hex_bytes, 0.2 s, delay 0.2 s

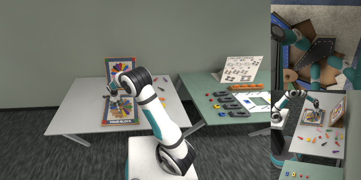R -188 777 501, -2 100 4, 76 -1 65, 38, tips 0 -27 133, 108 -35 134, 16 22 133, -16 20 132, -104 -34 136. Base. Camera 797, 0 75 66, 100 0 0

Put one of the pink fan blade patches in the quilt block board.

800800800800800800BFA8008008008257E77DA80080080080280A80D7BD7E67C0800800800
